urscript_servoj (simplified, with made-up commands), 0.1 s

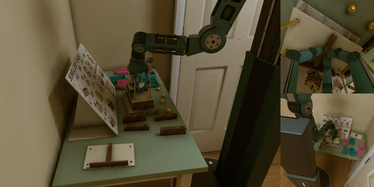R joints 21 11 82 -33 -80 -112, 413 -184 886, -2 8 -100, -4 100 8, 8, tips 0 -21 152, 7 4 149, -7 4 152. Torso joints 838. Base. Camera 592 627 1331, -19 -85 -49, -97 23 -1
servoj([0.3730, 0.1866, 1.4341, -0.5782, -1.3930, -1.9523])
rq_move(240)
set_thumb([0.000, -0.021, 0.152])
set_index([0.007, 0.004, 0.149])
set_middle([-0.007, 0.004, 0.152])
set_torso([0.838])
set_base([0.000, 0.000, 0.0000])

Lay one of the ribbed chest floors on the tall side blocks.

servoj([0.3740, 0.1868, 1.4314, -0.5773, -1.3922, -1.9524])
rq_move(233)
set_thumb([0.000, -0.024, 0.152])
set_index([0.011, 0.006, 0.149])
set_middle([-0.010, 0.006, 0.152])
set_base([0.000, 0.000, -0.0006])
